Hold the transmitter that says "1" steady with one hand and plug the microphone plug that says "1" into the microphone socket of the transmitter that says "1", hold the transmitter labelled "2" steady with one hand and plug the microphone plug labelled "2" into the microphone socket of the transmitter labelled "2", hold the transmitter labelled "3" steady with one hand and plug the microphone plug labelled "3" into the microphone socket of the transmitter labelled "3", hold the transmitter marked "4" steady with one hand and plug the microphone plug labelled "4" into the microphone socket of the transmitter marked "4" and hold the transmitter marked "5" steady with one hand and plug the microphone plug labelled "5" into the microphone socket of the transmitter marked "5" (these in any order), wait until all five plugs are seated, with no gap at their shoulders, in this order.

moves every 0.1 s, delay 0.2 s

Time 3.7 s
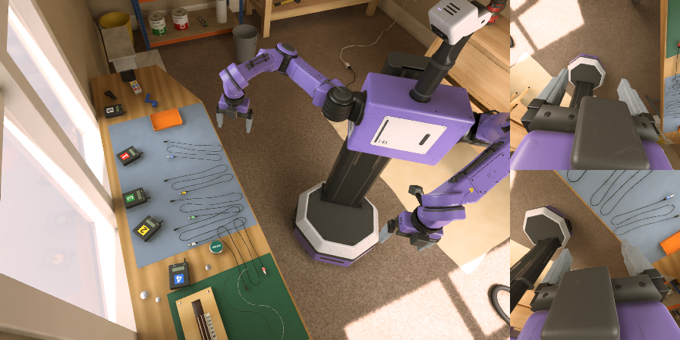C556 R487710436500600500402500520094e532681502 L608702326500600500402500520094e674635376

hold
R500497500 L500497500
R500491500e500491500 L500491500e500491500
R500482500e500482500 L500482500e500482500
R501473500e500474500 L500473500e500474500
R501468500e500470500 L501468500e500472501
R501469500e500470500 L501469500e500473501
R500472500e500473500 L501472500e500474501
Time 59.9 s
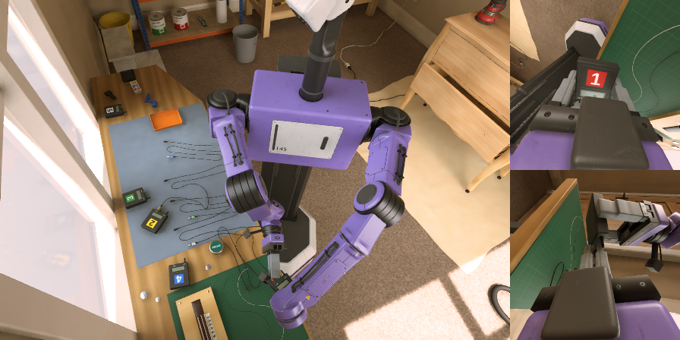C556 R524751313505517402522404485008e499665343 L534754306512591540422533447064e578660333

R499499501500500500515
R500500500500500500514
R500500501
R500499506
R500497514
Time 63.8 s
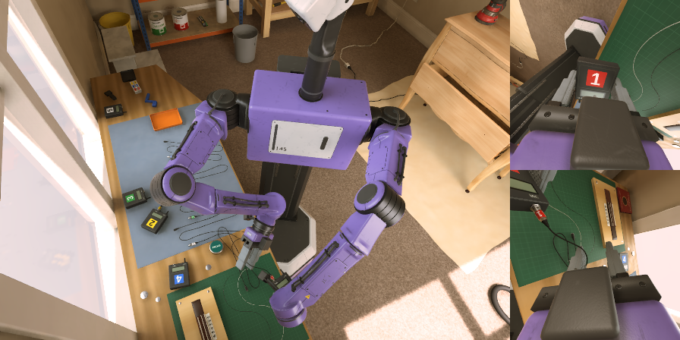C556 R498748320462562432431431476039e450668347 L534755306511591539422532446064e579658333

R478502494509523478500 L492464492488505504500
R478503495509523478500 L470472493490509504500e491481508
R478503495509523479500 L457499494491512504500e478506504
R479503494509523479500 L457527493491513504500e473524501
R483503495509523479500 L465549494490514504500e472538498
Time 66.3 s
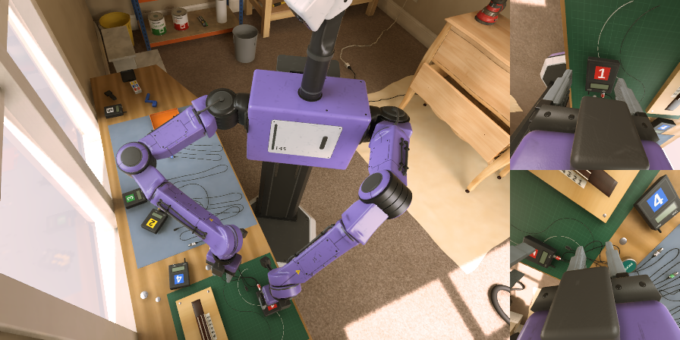C556 R484752315493599484409500541039e422680372 L528758299500600499406500467081e581649334

L567488490501481499500e542478503
L566490490500480499500e541482504
L567492490501480499500
R500500500 L567495490501480500500
L568497489501480500500
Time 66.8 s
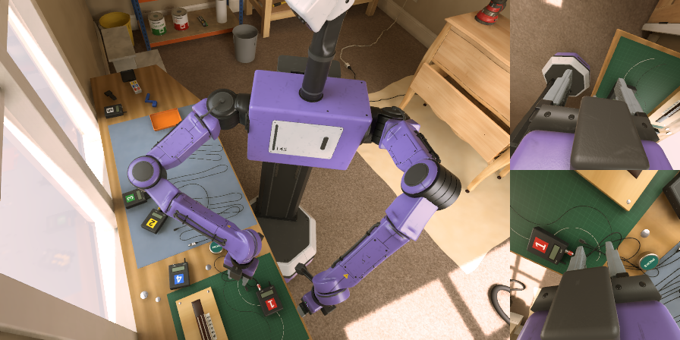C556 R495756314493599484409500541039e429684366 L556751294500600499415499447081e600637335

L567500489500480500500
L567501489500480499500e535499507
L566503489500480499500e535503507
L566505489500480499500
L567506489500481500500
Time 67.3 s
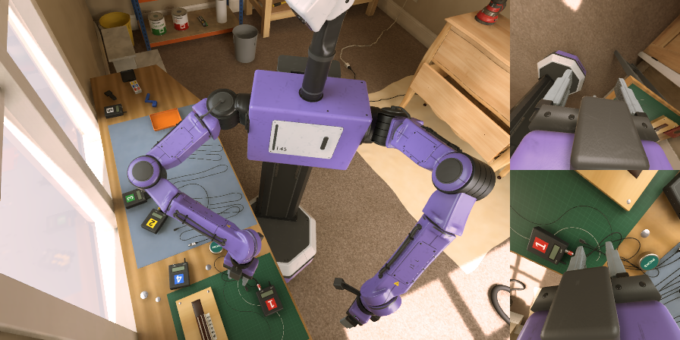C556 R495756314493599484409500541039e429684366 L585750289499600500435499424081e616633337

L565506490500481500500
L558506491500481500500
L547505493500481499500e519509504
L529503495500487499500e512507502
R500500500 L514501498e506503501
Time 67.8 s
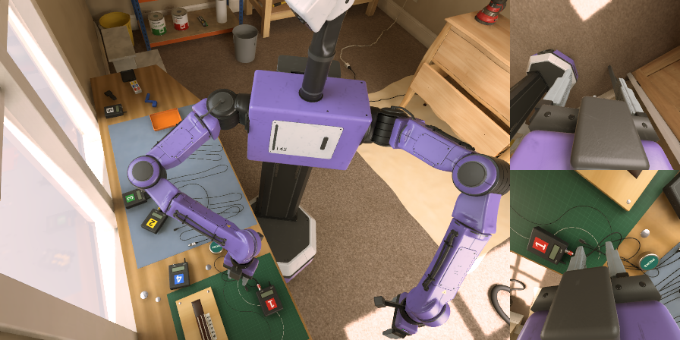C556 R495756314493599484409500541039e429684366 L614752284499600500461500408081e630637340

hold
hold
L499499500500500500500
hold
hold
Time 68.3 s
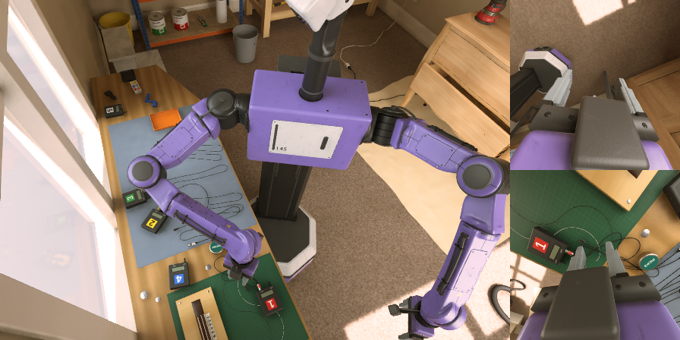C556 R495756314493599484409500541039e429684366 L622753283500600500472500404081e633638341

B493500493
B481500481
R499499502 L499499501 B466501466
L498497504 B453502453
R498497505 B443503443
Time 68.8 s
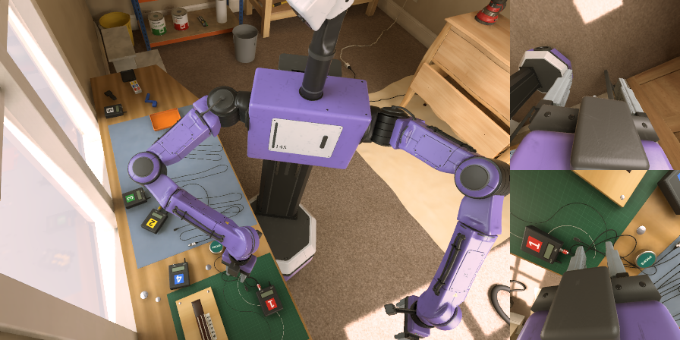C556 R492757319492599485410500544039e428684371 L618754284500600501469501405081e632638342

L498498503 B436504437
B433504434
R501500500 B433504434
B436504438
B443503444
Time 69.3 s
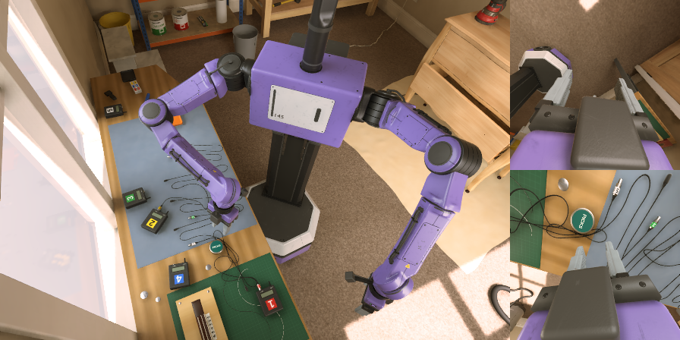C556 R477756362490599486421500561039e425684422 L592753302500600500450500413081e619639354

B453502455
L501501498 B466501467
B479501480
R500502496 B493500490
R500501496 L501502497 B504500489
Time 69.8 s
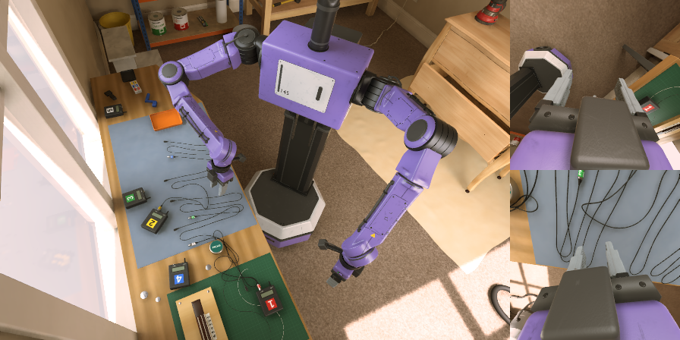C556 R472756398487598488432501574039e431684470 L576752320500600500437500423081e609638367

R500501497 B511500477
L499501499 B517500462
R498501501 L497500500 B522499448
B526499437
R498501501 L497500500 B529498428
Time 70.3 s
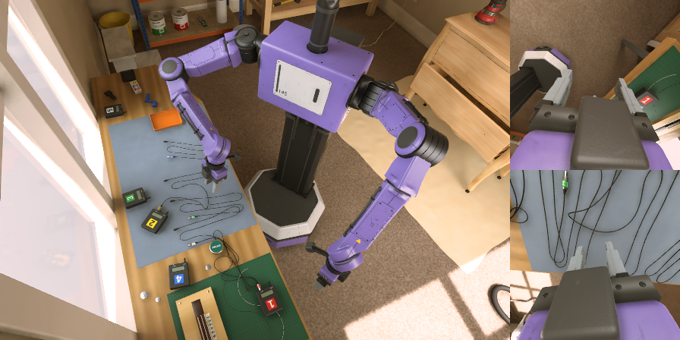C556 R464756401486598489438500578039e430684476 L563753315500600500431500427081e602638363

B532498423
B535498418
R499500501 L499500500 B536497417
B535497415
B534497418
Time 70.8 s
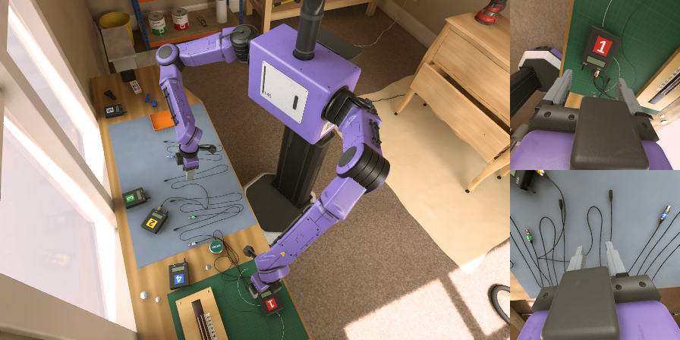C556 R438756416484598493460500592039e424684496 L511753308500600500415500447081e563638345

B532498426
B529498434
B524498443
L502499500 B519499454
R501499500 B514499468
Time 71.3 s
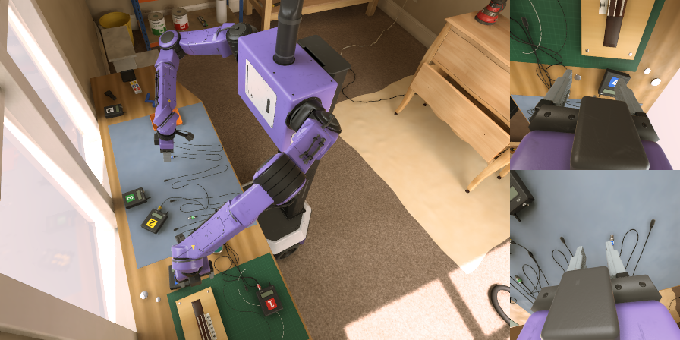C556 R415756437483599497485500599039e423684519 L458753314500600500404500471081e517639336

R502499499 L503499500 B508499482
hold
R502499498 L503500498
hold
hold
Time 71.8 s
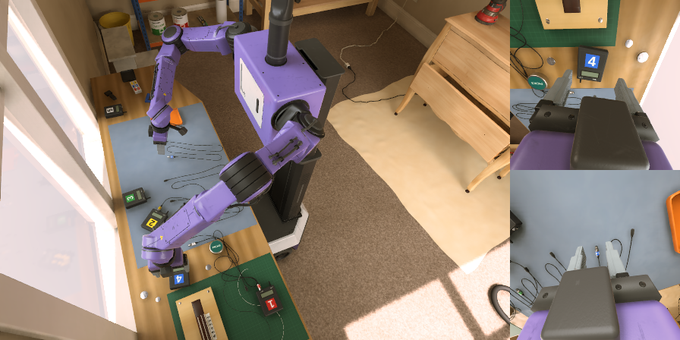C556 R410756445483599499493500600039e425684528 L442753319500600500402500479081e499638336

hold
L499500501
hold
hold
hold
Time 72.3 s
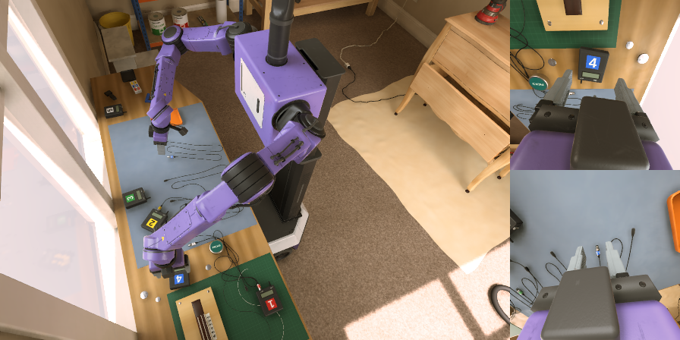C556 R410756445483599499493500600039e425684527 L443753318500600500402500479081e499638336

hold
B500500500
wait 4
R502503501500500510479 L502511501
R505506501499501520500 L503523501
R510511501498501528500 L505536501
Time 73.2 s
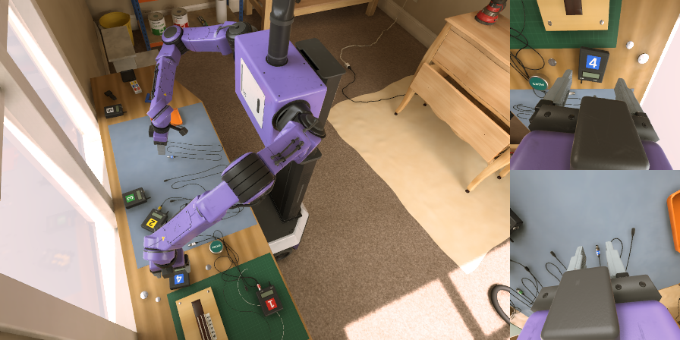C556 R410756445483598499493500600039e425684527 L443753318500600500402500479081e499638336

R514513501498501530500 L504540501
R517516501498501530500e499514481 L503536500
R517518501498501530500e498517472 L501526500
R512518501498501529500e499518467 L500513500
R506516501498501528500e498514463
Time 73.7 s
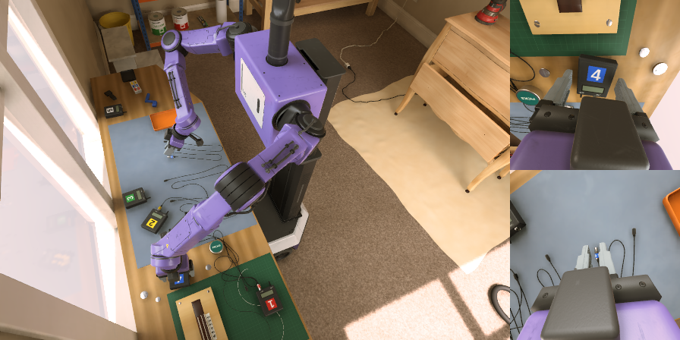C556 R415761445445583497495500600018e424686524 L444768319500600500402500479081e495647336

R500511500499500522500e500511469 L500501501
R499509499499500515500
R499508500 L500500500500499500500
R500508501
hold
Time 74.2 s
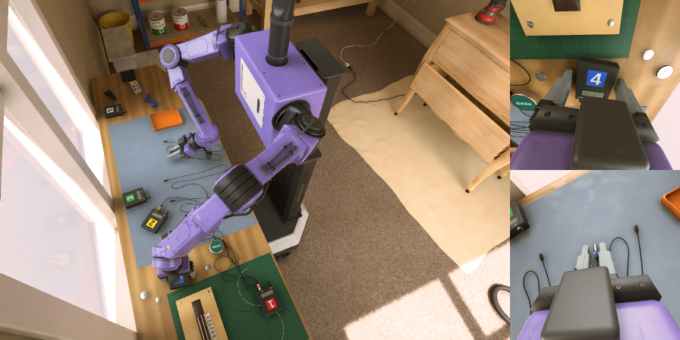C556 R417767445420560496496500600018e424692510 L444770319500600500402500479081e494650336

hold
hold
hold
hold
R500501500500500500482 L500500500500500500460
L500500500500500500460
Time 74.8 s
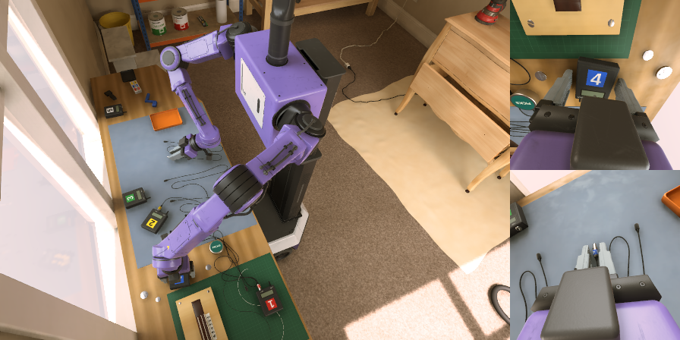C556 R417769445419559496496500600018e424693509 L444770319500600500402500478081e494650336

L500500500500500500460
L499500500500500500490
L499500500500500500490
L499500500500500500490
R500499500 L500498500
R500494500 L500489500
R500487500500499500500 L499478503
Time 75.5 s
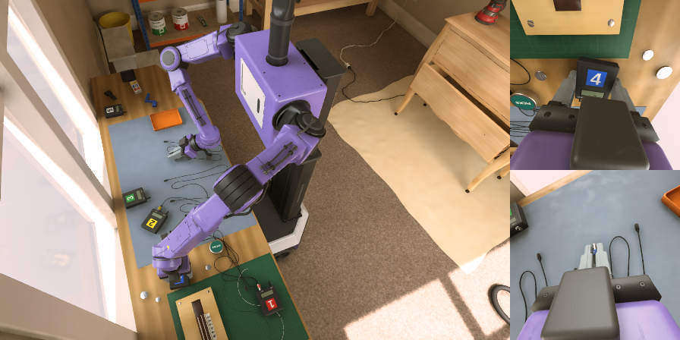C556 R417769445419558496496500600009e424693509 L444770319500600500402500478064e494650336

R500478498499494502500 L496470516e504474506
R500470495499487505500 L493470533500502500500e500472511
R502465489497479508500 L490479550504508499500
R503462483496474511500e496479520 L488488559507515499500
R506462478496471512500 L487496562510521499500
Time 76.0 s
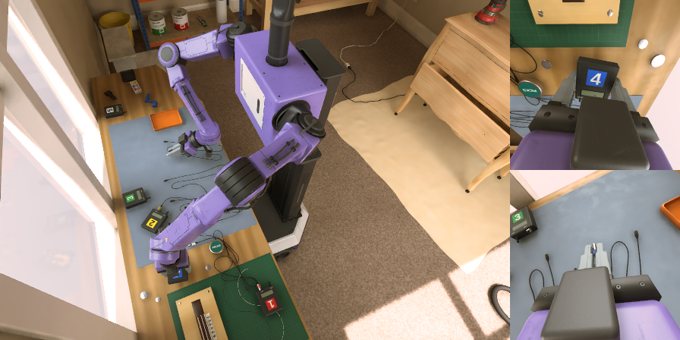C556 R417762444418557491489501599009e423689511 L443762323499600500402499478064e495642337

R508462474496470513500 L487499563511523499500
R510462472494469512500 L488500563512523499500
R511463472492469511500 L488499563512523499500e489513504
R511465473491469509500 L487499563511522500500e488515505
R512468475491469509500 L487499563511522499500
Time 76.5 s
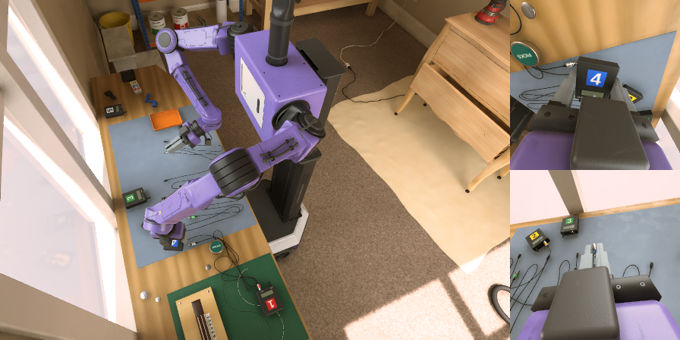C556 R420745435422541453449501586009e421679519 L438759350503599513400502507064e491641341

R511474479490469509500 L488499563511522498500
R510480484491471508500e508486525 L489498562510523496500
R507488491494479505500 L490498562509523495500
L490499561509523494500
L490499561509522494500
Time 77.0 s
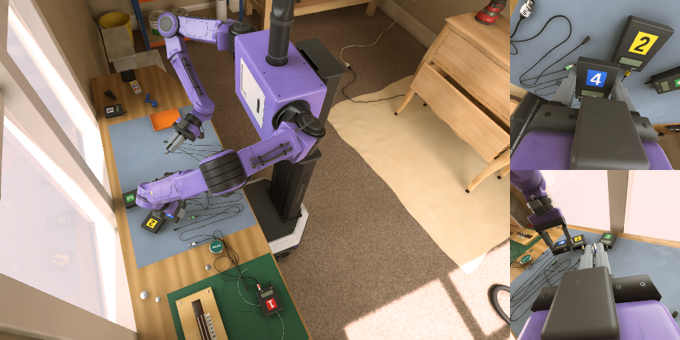C556 R425732425448522418416501554009e423669530 L433758378513596526409501541064e484648346

L490499558509522494500e476529533
L492498551509522494500e480529532
L495498540509521494500e484529529
L497499524506515496500
hold
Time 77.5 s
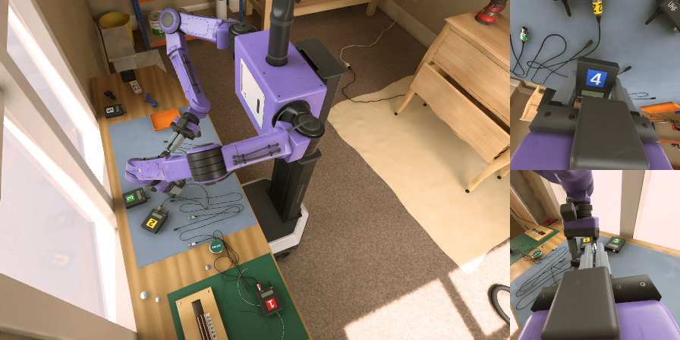C556 R426731424455520413411500545009e424668533 L428758404532590531429502570064e473659360

hold
hold
hold
hold
hold
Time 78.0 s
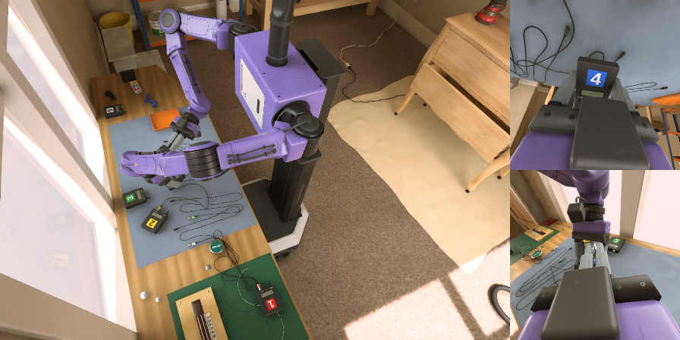C556 R426731424455519413411500546009e424668533 L428758410539587531439500579064e471664365

hold
R503504506500501494500 L496499504501498505500
R505508512500502488500 L491498508501496510500
R506513520500504480500 L486497514501495516500
R507516524499505476500 L483497518501494520500
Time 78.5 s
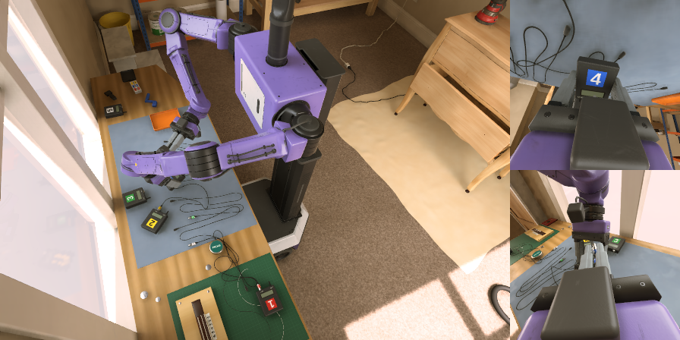C556 R426731424455520413411500546009e424668533 L428758410539587531439500579064e471664365

R505518526498506473500 L481497520502494522500
R502520524497506473500 L481497520503494523500
R497520521496507473500 L481497519503495523500e503486496
R493520519495508473500 L481497518503496523500
R488519518494510474500 L481497518503497523500
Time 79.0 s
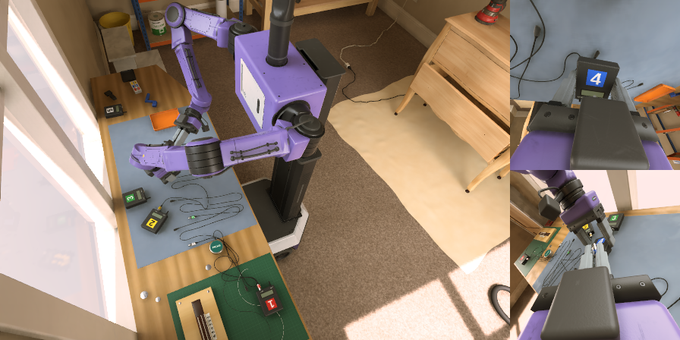C556 R428738434458533415421533552009e430667543 L420757417509593535435479573064e472656363

R484519517493510475500 L482497518503498522500
R483517514493510479500 L485496517503499519500
R485514511494508483500 L488496514502500515500
R491508507496505490500 L493497508501500509500
R496503503
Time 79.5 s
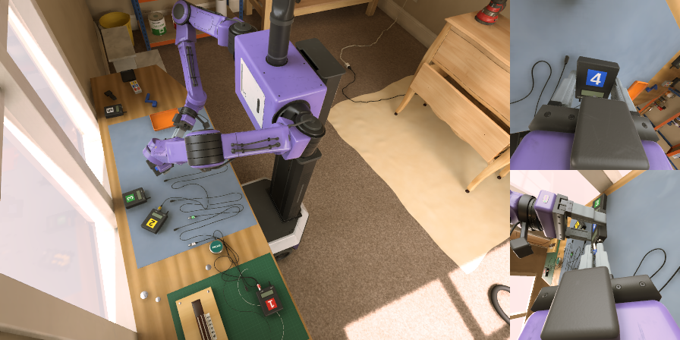C556 R423746442461541417447564556009e435669550 L412756426477589539443455569064e473650365

hold
R500500499
hold
L500500500
hold
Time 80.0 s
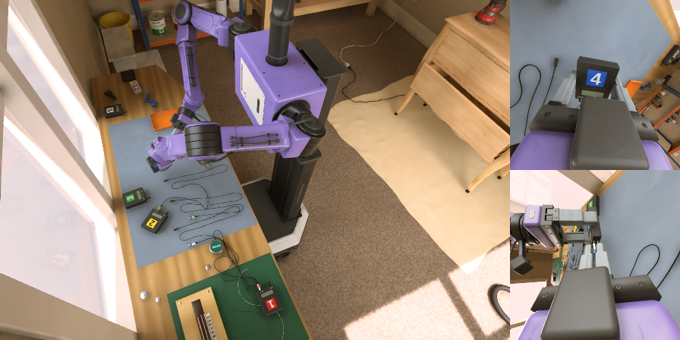C556 R420749443461541418456570556009e436670551 L410755428470587540447450568064e472648368

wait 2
R502502498500500499500
R503505496501501498500
R503507494
R502507493
R500505493500500500500
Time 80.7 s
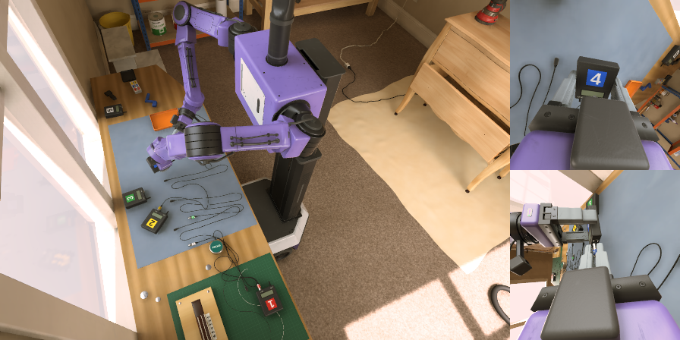C556 R421750443462542418457571556009e435670550 L410755428470587540446450568064e472648368

R498503495
R498501497
R498500498
R498500498
R497500498
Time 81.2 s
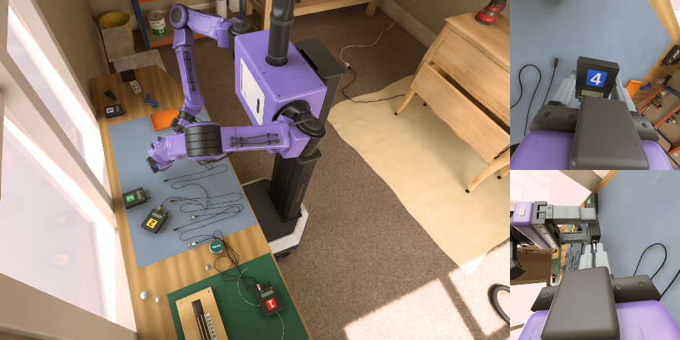C556 R420751440461542418458571557009e432671546 L410755428470587540446450568064e472648368

R497500498
R496500498
R496499497
R495499496
hold
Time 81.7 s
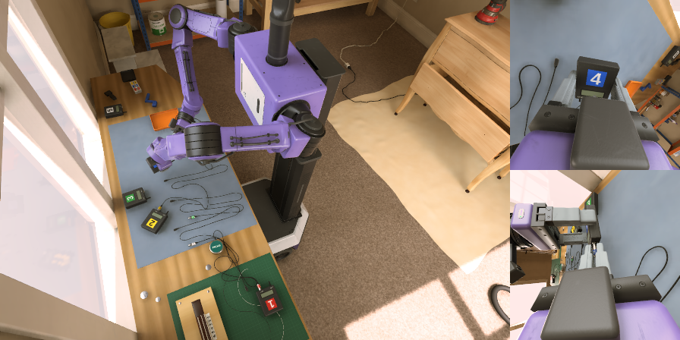C556 R419752439462543418457571557009e431671545 L410755427470587539446450568064e472648368

hold
R496499498 L503500503501501500500
hold
hold
R501499501e503503505
R505499504e505504507
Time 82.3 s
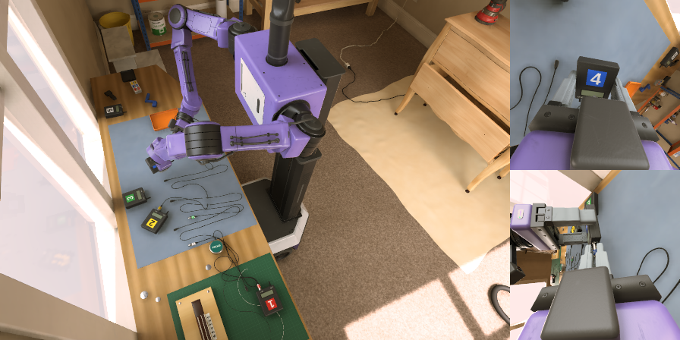C556 R419752439462543418458571557009e431670545 L409755427469587539446450568064e472648368

R506499504
R504499502
R501499500
R499499498
R497499498
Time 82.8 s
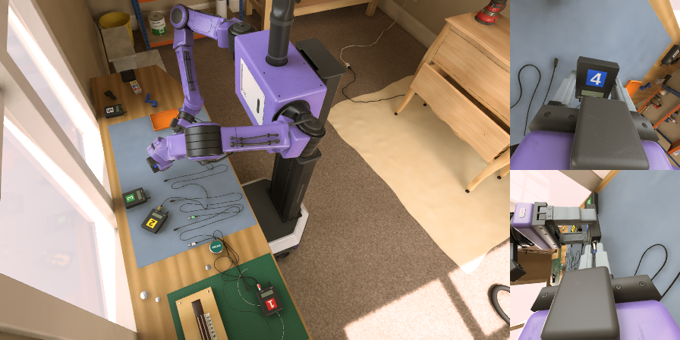C556 R420751440461542418457571557009e432671546 L410755428470587540447450568064e472648368

R496499497
R495500497
R495500496
R495500496
hold
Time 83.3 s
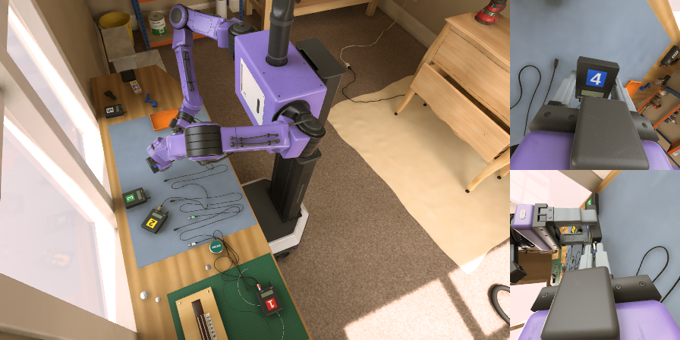C556 R419751439462543418458571557009e432671546 L410755427469586540447450568064e472648368

hold
hold
R501500501
R505500504
R505501505
R503502504
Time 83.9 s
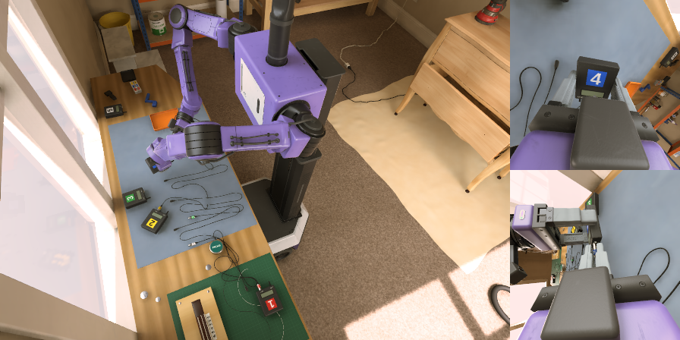C556 R419751439462543418458571557009e432671545 L409755427469587539446450568064e472648368

R500502501
R498502499
R497500498
R496500498
R496499497
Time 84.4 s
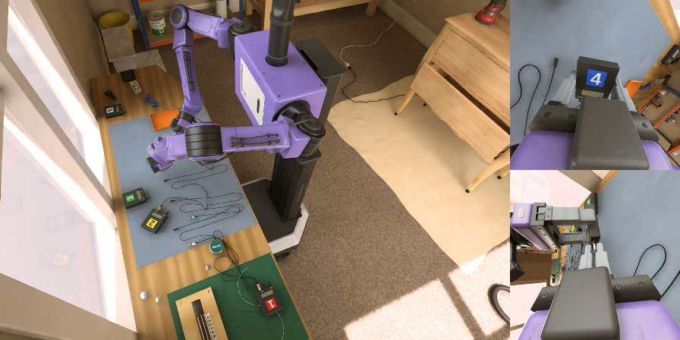C556 R420752440461542418458571557009e432672546 L410755428470586540447450568064e472648368

R495499496
hold
hold
R498500498
hold
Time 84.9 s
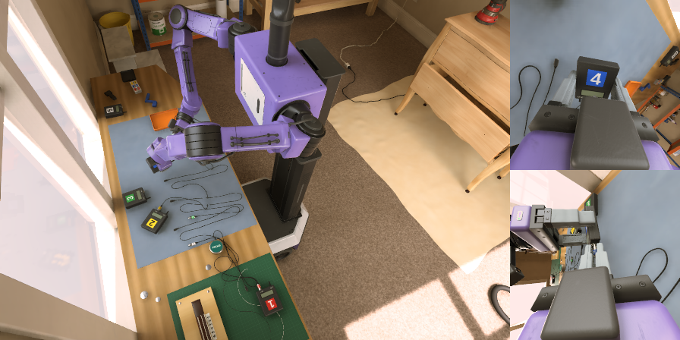C556 R418752439462543418458571557009e431671545 L410755427469586540446450568064e472648368

hold
R496499497
R494499496
R492499495
R492499494
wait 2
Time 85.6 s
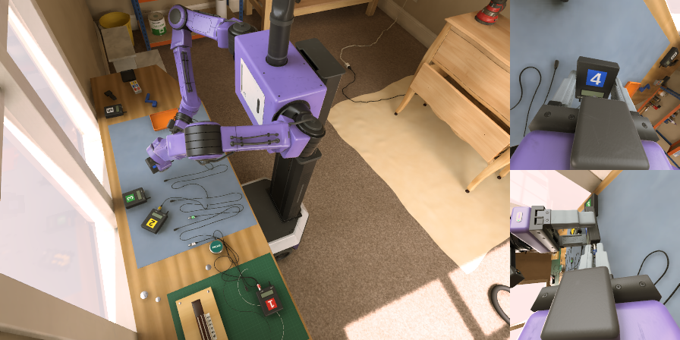C556 R418752438462543418458571557009e431671544 L409755427469586539446450568064e472648368

R499500500
R503500502
R505500503
R504500503
R503500502
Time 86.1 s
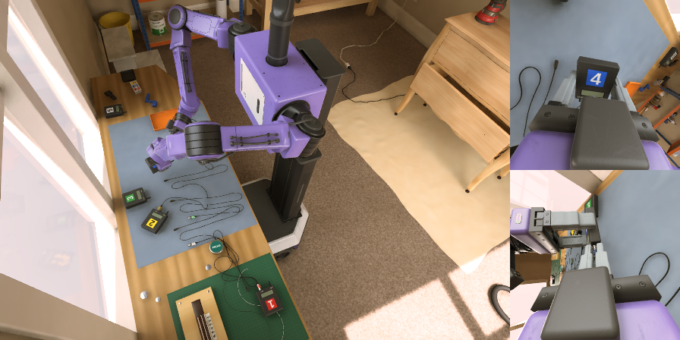C556 R417752438462543418458571557009e431671544 L409755427469586539446450568064e472648368

R502500501500500500514
hold
R500499501
R502497505
R505494511
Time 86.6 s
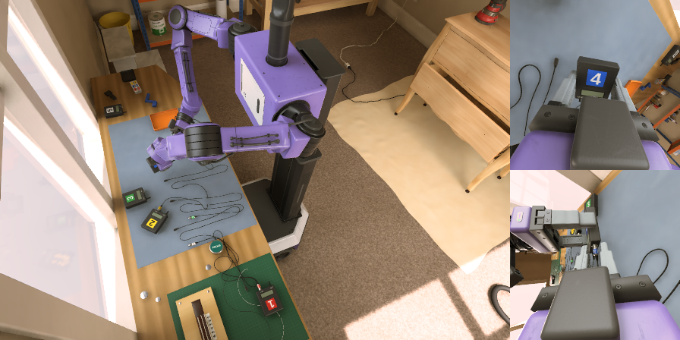C556 R418752439462543418458571557023e431671545 L410755428470586540447450568064e472648368

R509491518
R510489521
R507491516
R504495508
hold
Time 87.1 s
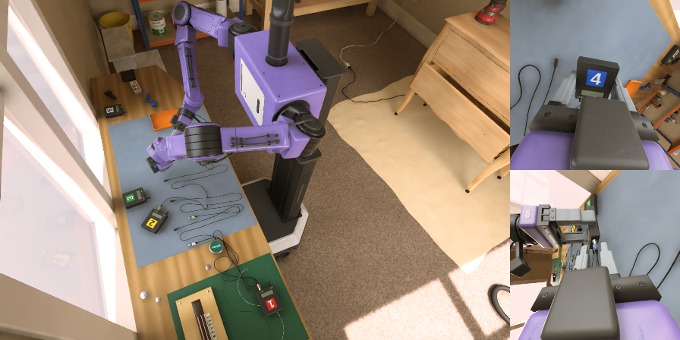C556 R421749444461543418458571557023e436670552 L410755428470586540447450568064e472648368

hold
hold
hold
hold
R500498509
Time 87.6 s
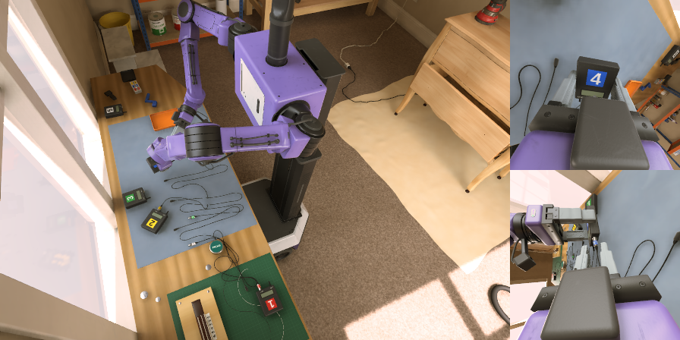C556 R422748446462543418458571557023e439669554 L410755428470586540447450568064e472648368

R498496520500500499500 L500498500499498500500
R492497536502499496500 L500492500492492500500
R486499544504499492500 L500486499484486501500
R487500536504499493500 L500486498484487501500e503458569
L500492498e503482531
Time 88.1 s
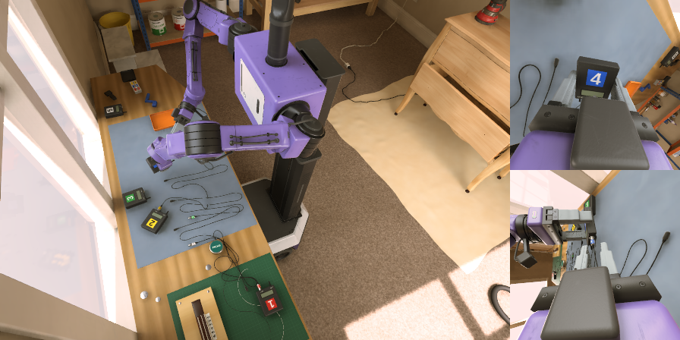C556 R421747452462544418458571557023e446669561 L410755427469587538445451567064e472645371

Le500501493
Le498509478
Le498514470
Le498520463
R501500503 L501499503e500526458
